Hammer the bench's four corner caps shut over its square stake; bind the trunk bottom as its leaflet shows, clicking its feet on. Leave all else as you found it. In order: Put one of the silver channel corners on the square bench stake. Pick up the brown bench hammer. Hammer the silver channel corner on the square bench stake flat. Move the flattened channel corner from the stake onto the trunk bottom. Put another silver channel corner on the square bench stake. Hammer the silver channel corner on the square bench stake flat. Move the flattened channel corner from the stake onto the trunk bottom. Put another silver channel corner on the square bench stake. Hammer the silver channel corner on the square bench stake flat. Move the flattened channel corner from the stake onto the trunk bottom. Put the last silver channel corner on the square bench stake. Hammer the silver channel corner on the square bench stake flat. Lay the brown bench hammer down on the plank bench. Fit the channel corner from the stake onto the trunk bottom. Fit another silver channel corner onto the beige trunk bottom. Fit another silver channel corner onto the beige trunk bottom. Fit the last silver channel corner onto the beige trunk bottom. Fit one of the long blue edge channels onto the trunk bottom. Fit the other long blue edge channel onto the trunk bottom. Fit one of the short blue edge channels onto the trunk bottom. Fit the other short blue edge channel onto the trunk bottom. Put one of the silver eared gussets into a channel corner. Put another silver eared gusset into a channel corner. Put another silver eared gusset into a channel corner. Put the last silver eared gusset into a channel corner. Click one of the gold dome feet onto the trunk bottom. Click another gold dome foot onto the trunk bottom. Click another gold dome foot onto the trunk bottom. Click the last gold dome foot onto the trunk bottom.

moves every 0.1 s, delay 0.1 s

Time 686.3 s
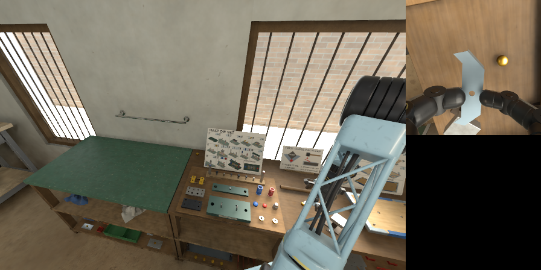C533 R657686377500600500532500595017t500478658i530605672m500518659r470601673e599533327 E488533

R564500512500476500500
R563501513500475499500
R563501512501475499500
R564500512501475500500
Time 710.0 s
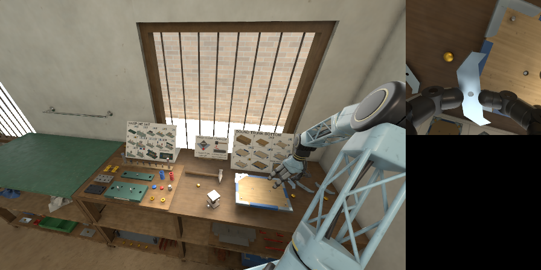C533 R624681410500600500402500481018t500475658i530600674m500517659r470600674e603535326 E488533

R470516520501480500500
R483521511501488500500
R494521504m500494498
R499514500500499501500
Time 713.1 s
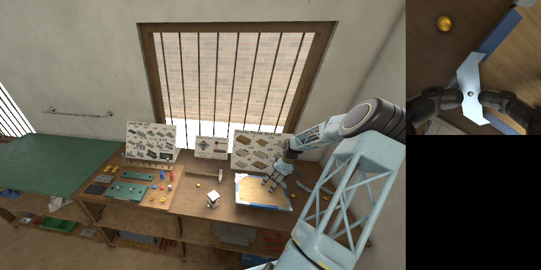C533 R621696420497600499412497453018t500475658i530602673m500516660r470602673e611548337 E488533

hold
Rt500498500i500499501m500502500
Rm500502500r500499501
Rt500496500m500504500
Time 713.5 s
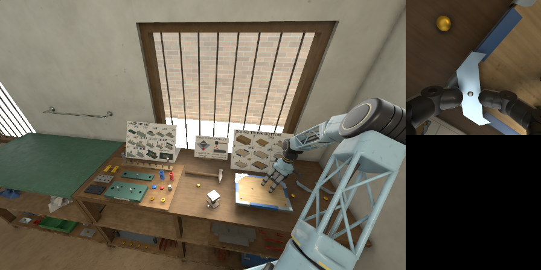C533 R621696420497600499412497453020t500474658i530603672m500517660r470602672e611548337 E488533

Rt500494500i500505497m500509500r500507497
Rt500494500i500507496m500509500r500511494
Rt500496500i500509494m500507500r500515490
R499502500t500499500i500511492r500516487
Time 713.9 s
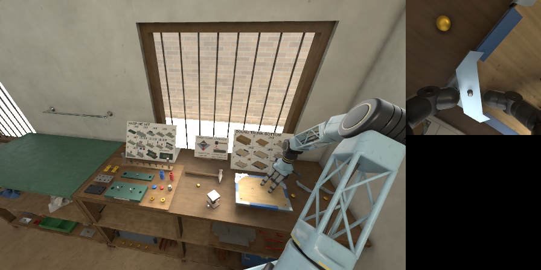C533 R620697420498600499412498453034t500469658i530610669m500526660r470612667e611548337 E488533

R500501500t500501500i500513490
R501499500t500502500i500514489r500506495
R501495500i500508493r500501499
R500490500i500502498
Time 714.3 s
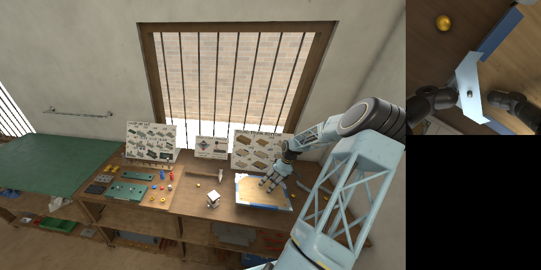C533 R620697420499600500412499453036t500469658i530625656m500528660r470625656e610547337 E488533

R500486500e500494492
R500483500i500502498
R500482500
R500483500
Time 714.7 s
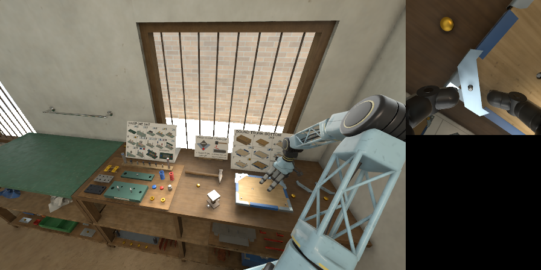C533 R620691420500600500412500453035t500470658i530622659m500528660r470624657e609544334 E488533

R500489500
hold
hold
R500500500
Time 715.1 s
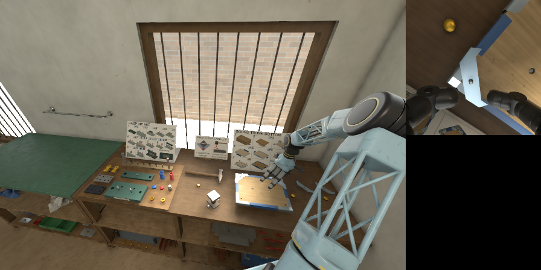C533 R621687420500600500412500453035t500470658i530623659m500528660r470624657e608543333 E488533

R500498500500501500500t500498500m500502500
R502492500500504500500t500496500m500505500
R505487501500508500500m500504500
R513488501500517500500
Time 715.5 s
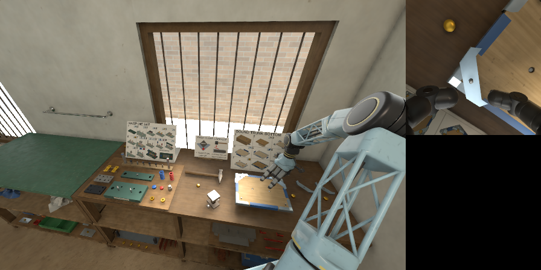C533 R621685420500600500410500457040t500467658i530623659m500531660r470624657e607541332 E488533

R520493502500526500500
R524497502500532500500
R524498502500534500500
R522499501500535500500
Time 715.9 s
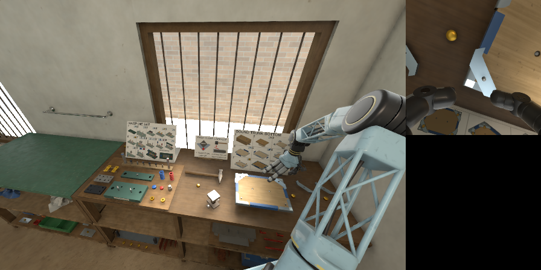C533 R628682421499600500401500487043t500466658i530623659m500532660r470624657e606541332 E488533

R521499502500535499500
R520500502500535499500
R519500502500535499500
R520500501500535500500
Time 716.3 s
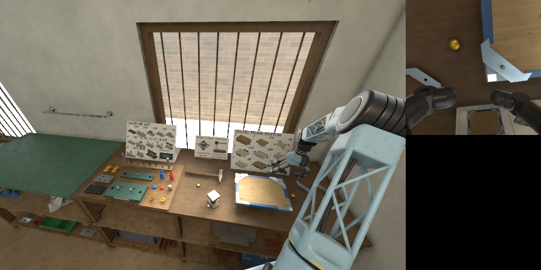C533 R638682422499600500410499543043t500466658i530623659m500532660r470624657e604543337 E488533

R519499501500534500500
R519500501500534499500
R518501501500535499500
R518501501500535499500
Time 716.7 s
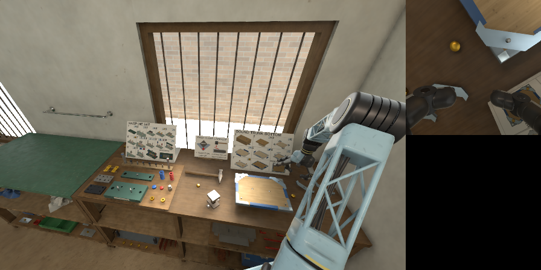C533 R645682422500600500437499577043t500466658i530623659m500532660r470624657e603544339 E488533

R519501501500535500500
R519503502500534500500
R518505502500534499500
R518507502500535499500
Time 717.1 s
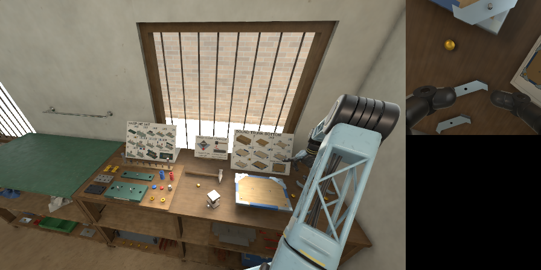C533 R653683423499600500483500598043t500466658i530623659m500532660r470624657e602547344 E488533

R518507502500535499500
R519511501500535500500
R518514501500534500500
R515518501500532500500
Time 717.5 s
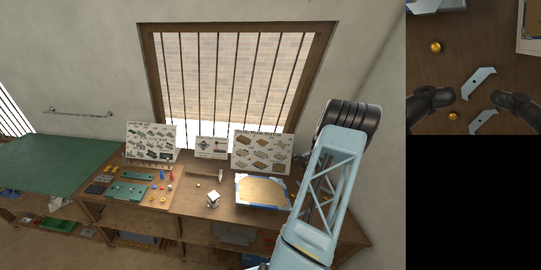C533 R661687424500600500539500592043t500466658i530623659m500532660r470624657e601553351 E488533

R511520502500527499500
R508524501500518499500
R505525500500509499500
R503526499
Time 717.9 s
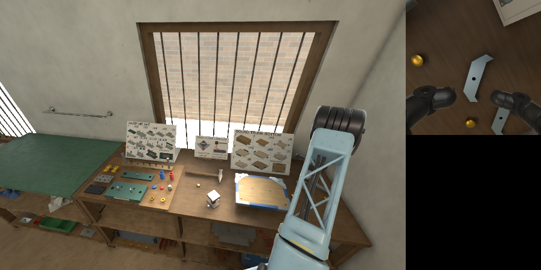C533 R666696425500600500567501574043t500466658i530623659m500532660r470624657e602560356 E488533

R501523500
R500514499501500500500
hold
hold
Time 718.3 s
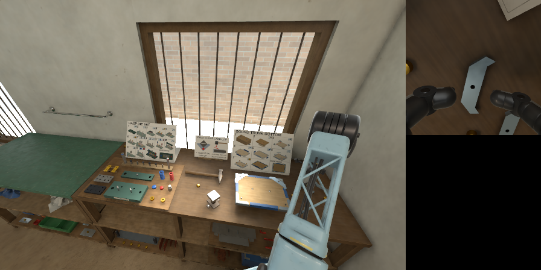C533 R666704424500600500568500573043t500466658i530623659m500532660r470624657e604564358 E488533

R499500501
hold
R500500500
hold
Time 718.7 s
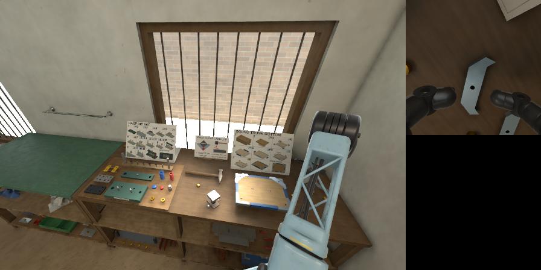C533 R666704424500600500568500573043t500466658i530623659m500532660r470624657e604564358 E488533

hold
R499500500
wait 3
R503509497
R506517494500501500500
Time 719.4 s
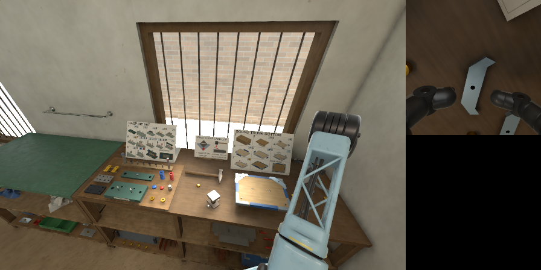C533 R666704424500600500568500573043t500466658i530623659m500532660r470624657e604564358 E488533

R506520494
R503515496
R501511498
R500510499
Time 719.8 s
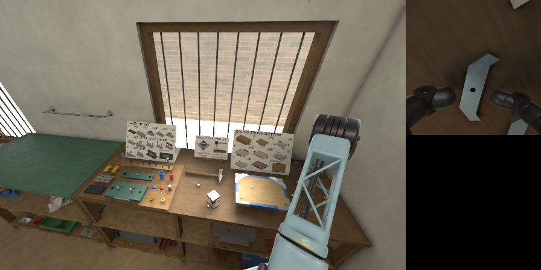C533 R668711422500600500569500572043t500466658i530623659m500532660r470624657e607568359 E488533

R500507500
R500502500t500504500i500502498m500498500
Rt500508500m500495500
Rt500511500m500491500
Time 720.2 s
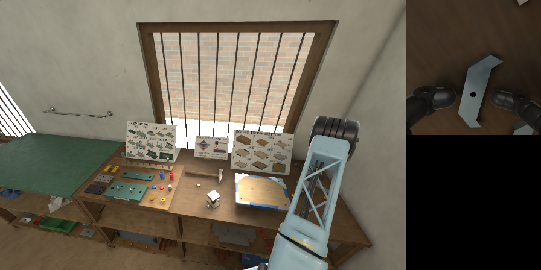C533 R668713422500600500569500572041t500467658i530622659m500531660r470624657e607569359 E488533

Rt500511500m500489500
R500500500t500505500m500493500
Rt500498500i500502498m500498499r500498502
Rt500499499i500497502m500497498r500493506
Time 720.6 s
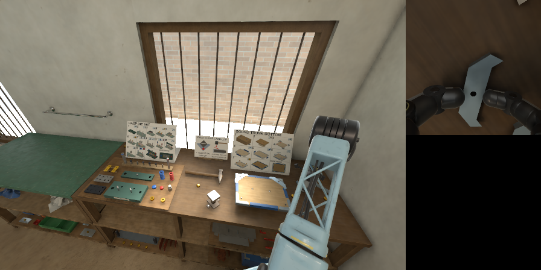C533 R668713422500600500569500572022t500477658i530622660m500522660r470624657e607569359 E488533

Rt500501499i500494505m500496498
Ri500494505m500496499r500492506
R499500500t500503499i500497502m500496499r500492506
Ri500498502r500492506
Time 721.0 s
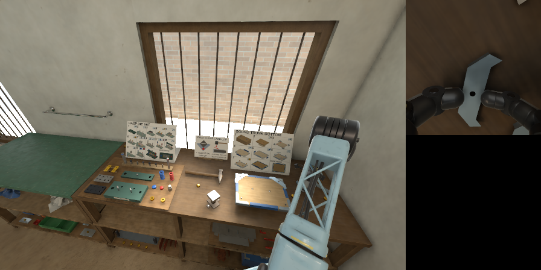C533 R668713422500600500569500572020t500476657i530614666m500519659r470616664e607569359 E488533

Ri500498502r500492505
Ri500497502m500496499r500493505
Rt500503499r500493504
R500500500i500497502r500493504
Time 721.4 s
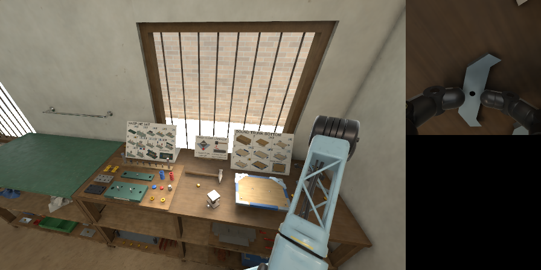C533 R668713423500600501569499572019t500477657i530612668m500519659r470610668e607568359 E488533

R500497500i500496502r500495503
R499494500m500496498r500494504
R500490500t500503499i500497502r500494503
R500487500i500495503r500497502
